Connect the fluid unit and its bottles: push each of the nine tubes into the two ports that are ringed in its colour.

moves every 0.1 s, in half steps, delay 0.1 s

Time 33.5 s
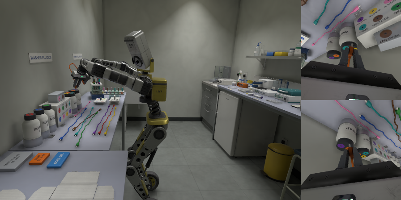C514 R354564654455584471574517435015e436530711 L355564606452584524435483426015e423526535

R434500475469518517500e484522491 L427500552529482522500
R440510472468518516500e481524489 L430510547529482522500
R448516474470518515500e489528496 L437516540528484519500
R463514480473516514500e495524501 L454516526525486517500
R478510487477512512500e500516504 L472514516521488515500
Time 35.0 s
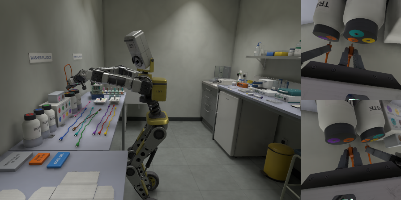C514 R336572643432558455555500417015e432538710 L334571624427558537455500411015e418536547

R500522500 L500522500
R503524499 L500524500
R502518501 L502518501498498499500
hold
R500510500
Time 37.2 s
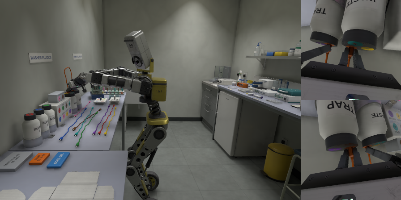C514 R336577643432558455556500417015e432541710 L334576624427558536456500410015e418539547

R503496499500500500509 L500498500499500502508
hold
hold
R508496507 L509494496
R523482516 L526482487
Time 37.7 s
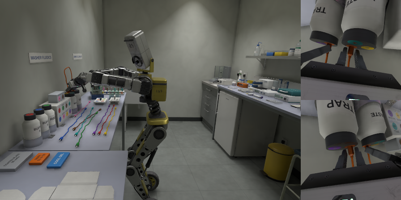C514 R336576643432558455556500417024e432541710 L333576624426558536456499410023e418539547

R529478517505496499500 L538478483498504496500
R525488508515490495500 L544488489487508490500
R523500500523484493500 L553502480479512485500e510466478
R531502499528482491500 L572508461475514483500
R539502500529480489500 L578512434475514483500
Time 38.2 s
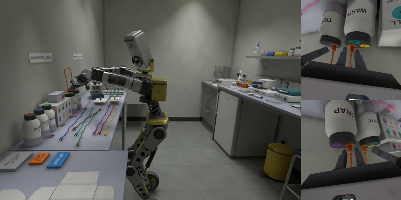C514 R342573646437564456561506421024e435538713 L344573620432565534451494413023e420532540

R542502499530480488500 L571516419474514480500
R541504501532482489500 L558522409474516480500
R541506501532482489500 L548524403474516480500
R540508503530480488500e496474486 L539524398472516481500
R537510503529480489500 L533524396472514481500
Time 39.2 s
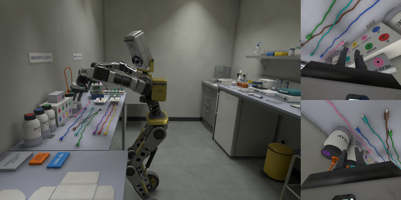C514 R364578647466593485588526459024e433528707 L370584570467594509424479439023e433528509

R511538504530480488500 L516528394473514482500
R502542504530482488500 L513528394473514482500
R499542502529482489500 L511528395473516482500
R497542501529480489500 L511528395473516482500e511504485
R493540500529480489500 L511530395472514481500e508502491
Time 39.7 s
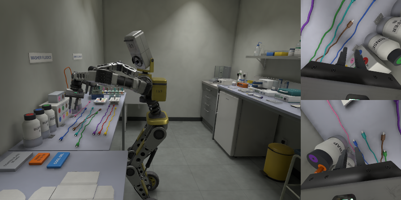C514 R366589648476597507596525484024e427528698 L374592541483598489413480455023e438531501

R489540498531480490500 L508528396473514482500
R489540496531480490500 L508530396473516482500
R490540494529482489500 L508532396473516482500
R491540492529482489500 L505532396473514482500
R491538492531480490500 L505530401473514482500
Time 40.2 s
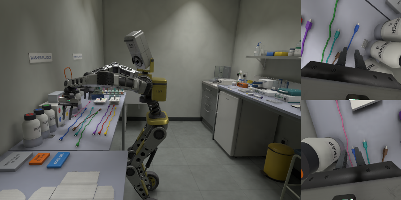C514 R364599648482594529598517506024e419531684 L376599515496595468405486471023e441534498

R492534493531480490500 L504530407473514482500
R492528493528482491500 L503526423475514483500
R494520494524484491500 L503518448479514485500e491520504
R498510496517488494500 L500510472484510491500
L499502490491504495500
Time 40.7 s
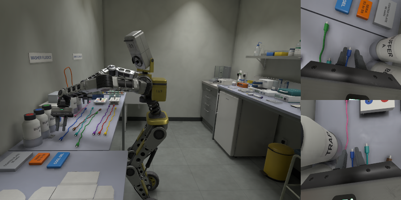C514 R362608646483585551596503527024e415536669 L378607491505585447401497486023e439539498

R500500500503500499500
hold
hold
R500514493 L499516509
R499528486 L500530516502500501500
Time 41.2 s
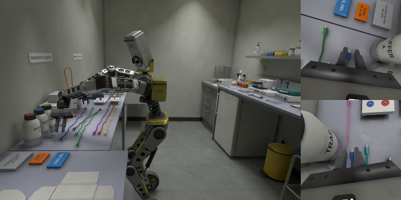C514 R361609646483582555595499530024e414537666 L378608489507581442401501489023e438539499

R499540486500502500500 L498542515
R499542490 L498546511
R500534496497502501500 L499536506
R501522498497502501500 L501524503
R500516500500502500500 L502518501502500501500
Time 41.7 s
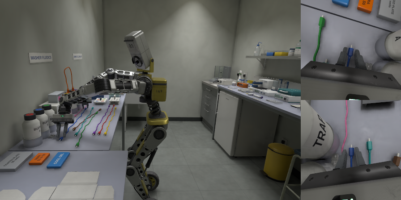C514 R361618643484582555596500528024e413543663 L377618492506582443401500489023e436544501

R500516500 L500518500
R500512500 L498510499
hold
L500506500500500500500
R500506500500500500476 L500506500500500500476
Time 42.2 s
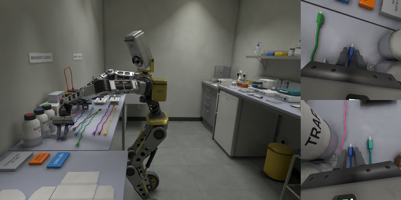C514 R362620643484582555596500528024e413545662 L377620492506582443401500489024e435545501

hold
hold
hold
hold
hold
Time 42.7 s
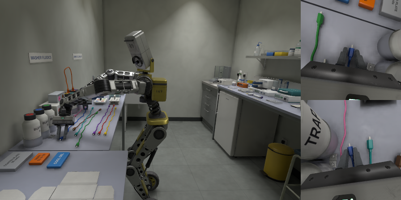C514 R362620643484582555596500528016e413545662 L377620492506582443401500489022e435545501

hold
hold
R502492497 L499498502
R505476491498498499500 L501488503502498501500
R509452480494492503500 L501468505509494508500
R514438464489484507500e509442519 L502452508518490513500
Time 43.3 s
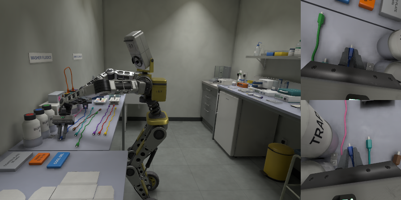C514 R362617641484582554596500529016e413543662 L377618493506583444401499488015e436545501

R515438451487478511500 L499450509525486517500
R511448442485474510500 L498452508528484519500
R508458435484474511500 L493452508528484519500
R507464430484474511500 L490452508528484519500
R507472425482474510500 L486454508528484519500
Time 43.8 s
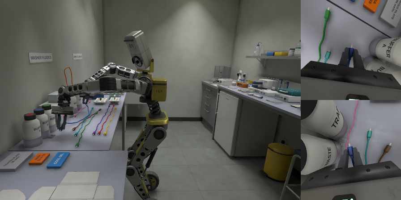C514 R366602626465586537586515548016e416531666 L377605495497594466405487473015e445540493

R506480422482474510500 L484454507528484519500
R504486421484474511500 L480454507528484519500
R503488420484472511500 L478456506528484519500
R503492420484472511500 L475458506528484519500
R501496419484474511500 L474460505527484521500
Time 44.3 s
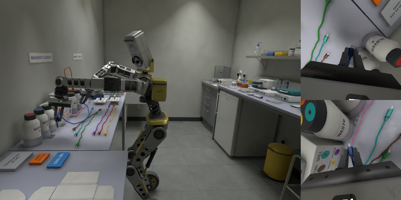C514 R367598607451586515571530563015e416528664 L372593497484598488412481456015e451538488

R501500419484474511500 L469462505527484521500
R501502419482474510500 L467462504528484519500
R501504419482474510500 L467464504528484519500
R499506423483474513500 L466466503528484519500
R500508421483472513500e497516477 L463468504528484519500
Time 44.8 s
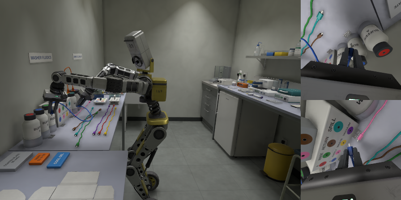C514 R367598583441579486548549573015e416531658 L363582498465593512425480436015e454539487

R497510422484474511500 L460468504527484521500
R497514422484474511500 L461470503527482521500
R497518422482474510500 L461472503528482519500
R499520423482472510500 L460472502528484519500
R498522425484472511500 L460472502527484521500
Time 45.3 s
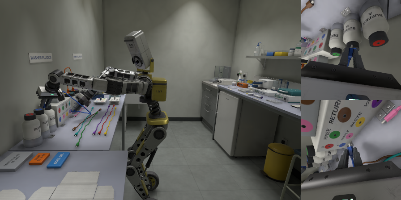C514 R367601564439570462526563573015e415539651 L354574499447581526439485422015e454541486

R496526432484474511500 L461474500527484521500e500502500
R496528440484474511500 L465478500528484519500e501506498
R497524459484476511500 L476480502525486517500
R498518476488480509500 L487488499520488514500
R499508490492490505500 L496494500513492510500
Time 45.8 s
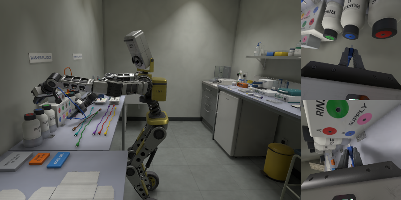C514 R366608546446555436499575566015e415551645 L344567499429560536454498411015e454543486

R499502497 L500498500
hold
R499500502500500500500 L500500500
hold
R499502502 L501502503
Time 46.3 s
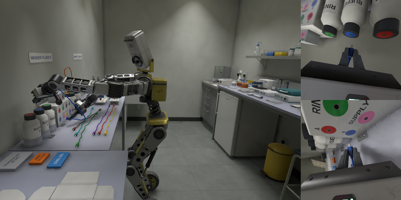C514 R365609545447553434496577564015e415554646 L343567499426557536456500410015e455544485

R492506505 L502508508
R483510509 L505516512498500499500
R474508508 L505524512
R472506504 L502528508
R474502501 L501526503498502499500
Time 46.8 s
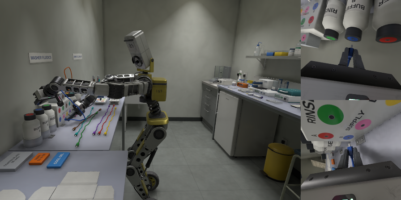C514 R362611547447553434496577564015e415555646 L344570501426557536456500410015e456545484

R477502500 L502520501
R479500499 L502520501
R479500499 L500524500
R486500501 L500518500
R490500501
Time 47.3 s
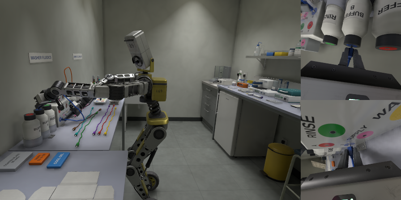C514 R357611546447553433496577564015e415554642 L344575501426557536455499411015e457547484

L500514500500500496500
hold
R490500501 L500516500
R480502502 L498526499
R471504502 L497538498
R466504503502502501500 L497550498
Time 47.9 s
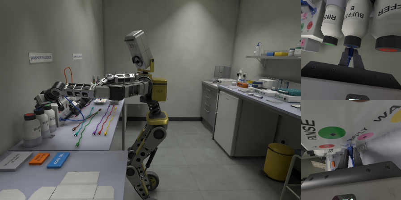C514 R356611546448553433496577564015e416553641 L344576501425556536455499410015e457548484

R456504504e509492473 L494562499
R458502505501504503500e506498482 L495562497
R468502507 L495550497
R481504505 L497532498
R496502502 L499512497
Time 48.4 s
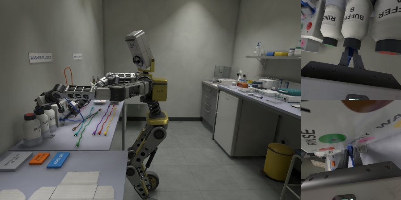C514 R354611546450553432495577564015e417551637 L344577501424554537456499410015e457549484

R501500503 L500502500
R503500502 L498498499
R503500502 L500496500
L500496500
hold
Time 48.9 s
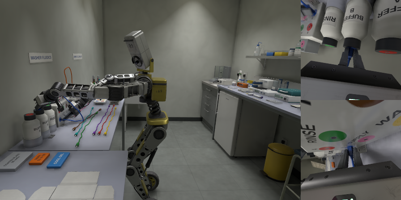C514 R354611546447552433496577564015e416554641 L344577501427558536455500411015e456548484

hold
R502498501
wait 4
R500498500
hold
hold
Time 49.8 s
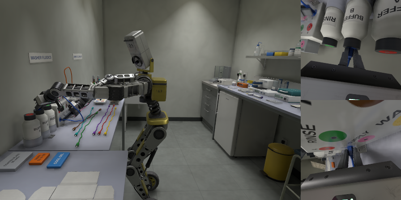C514 R354611546447553434496577564015e416554641 L344577501427558536455500411015e456548484

R502500501500500500510 L500496500500500500510
R500500500500500500508 L502496501500500500509
R500500500
hold
R504498505 L504500498
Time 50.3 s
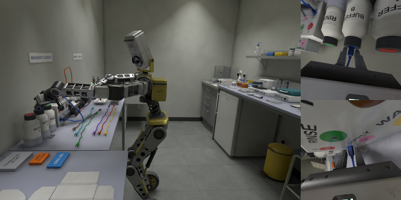C514 R354611546447553434496577564023e416554641 L344577502427558536455500411024e456548484

R515490518 L518488490
R525480529500502500500 L531478486498500499500
R522476527505512496500 L533484491490506494500
R514480524511520490500 L532498498480510486500
R516484535514526488500 L539506500476514481500
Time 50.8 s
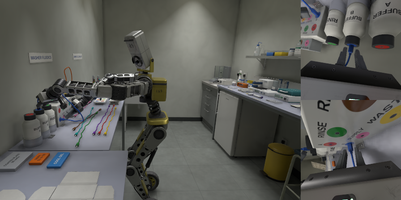C514 R358607551445554437500576565023e414552648 L350574500429560535454498411024e461546482

R522486550514530488500 L554508499474514480500
R526488555514532488500 L559512495473514479500
R528492556515532486500 L557516490473516479500
R528496556516532484500 L554522488474516478500
R526498555515530486500e504466500 L553524485474514478500
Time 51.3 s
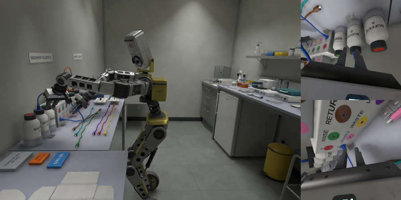C514 R364604564438568461527565571023e414542651 L363576498446580527441486420024e464543481

R526498555515530486500 L552526482473516479500
R528500556515532486500 L549526480473516479500
R528502556515532486500 L547528479473514479500
R527502557517532487500 L545530478473514479500
R528502556517530487500 L546532476473516479500
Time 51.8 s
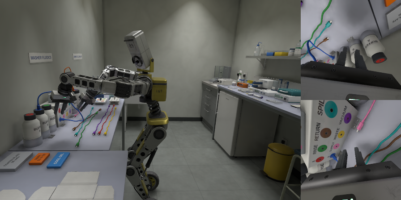C514 R372603579441580489555550567023e415535652 L377583493466593510427481434024e467543480

R529502554515530486500 L545532475473516479500
R528502556515532486500 L543532474473514479500
R528504556515532486500 L541532473474514478500
R527506553515532486500 L541534473474514478500
R526506555515532486500 L541534473473516479500
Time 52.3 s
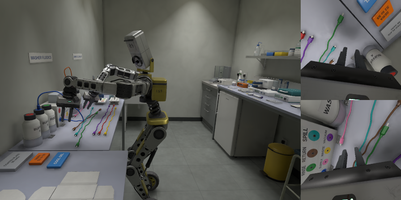C514 R379604593451586515576534555023e416533652 L388591487483598491416481449024e468543479

R528506556515530486500 L540536472473516479500
R530508555515530486500 L539534469473514479500e503500499
R529510554515532486500 L539534469473514479500
R527510553515532486500 L536534470473514479500
R526512550517530487500 L532534473473516479500
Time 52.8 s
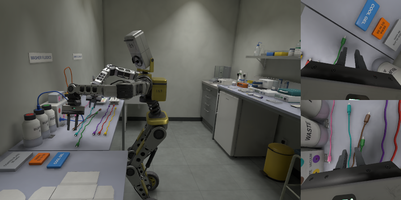C514 R387605608471587539593516533023e415534653 L399600480499595468407487466024e469544479

R523512544516530489500 L529528475474516480500
R518512529513528489500 L521522480478514482500
R510510515511522490500 L513514487480510486500
R503506506506512494500 L505506496489506491500
hold
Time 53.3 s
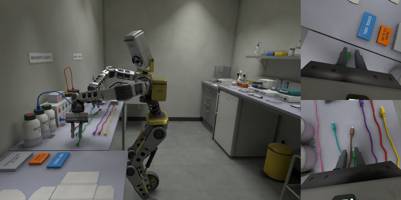C514 R393609619496582556600501506023e414538653 L407608473510582444402499481024e467546479

hold
R500500500
R501502494500500500489 L500502500
R502508473500504500500 L500506504
R502516453501506498500 L499512509
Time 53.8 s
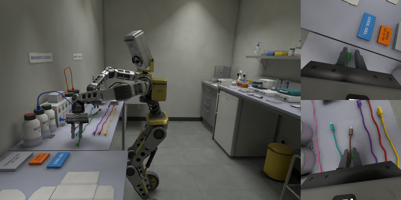C514 R393609618498582557600500504012e414539652 L407609473511582443402500482024e467546480

R503530444501506498500 L498516511
R503540448500506500500 L498518508500498500500
R500538468 L499520506
R499530486 L499522506
R499520497 L499522506
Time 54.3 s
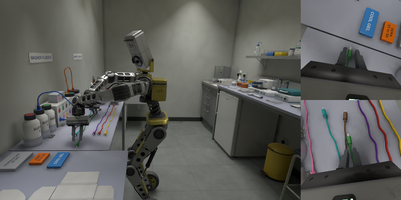C514 R393618606501582558600499499012e416547638 L407613475511582443402501481024e465547480

R501512503500500500511 L500522504
R501506519 L499516502501500503500
R500502532 L500510500
R500498535 L502508501
R501498531 L500510500
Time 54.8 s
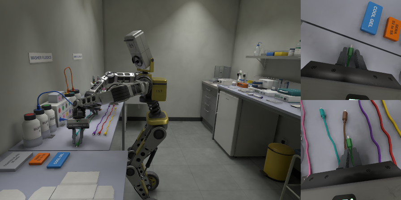C514 R393620611501582558600500499012e416548641 L407618476510582443402499481024e464548481

R501500526 L498510499
R500502523 L500508500
R501504514 L500508500
R500506507 L500508500
hold
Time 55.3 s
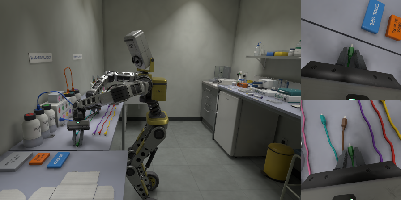C514 R394620616501582557600500499024e414547647 L406620476510582443402499481024e463549481

hold
R499504502500500500477 L500506500500500500476
hold
R499504502 L497506498500500500500
hold
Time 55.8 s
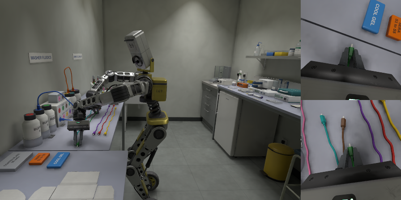C514 R394620616501582557600500499015e414547648 L407620476511582443402500481015e463549481

hold
hold
R500496500 L499490502
R501488498500498500500 L501470505503500502500
R502472492499490502500 L506442510510496506500
R505460487496482502500 L505422515521492512500
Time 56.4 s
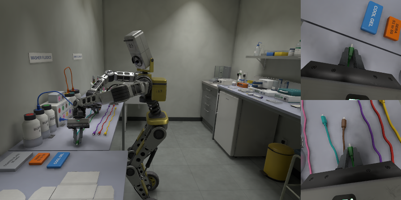C514 R394619616500582557600500500015e414546648 L407616477510583445402499481015e464549481

R503456483495476504500 L502414517528490516500
R498460480495474504500 L499414521530488516500
R495462476495474504500 L495416525532488517500
R493464473495472504500 L489418526532488517500
R490468469495472504500 L487418527531488518500e514482499
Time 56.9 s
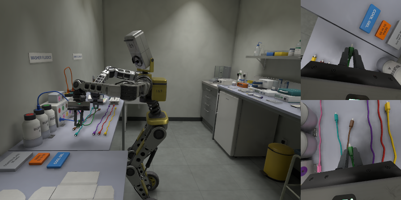C514 R394607611484584552597504523015e415537649 L407593482500595469405491470015e474545478

R489472468495472504500 L483420529531488518500
R487474467495474504500 L476424532531488518500
R484476465495474504500 L472428537532488517500
R482480464495472504500 L466430538532488517500
R480482463494472506500 L463430539531488518500
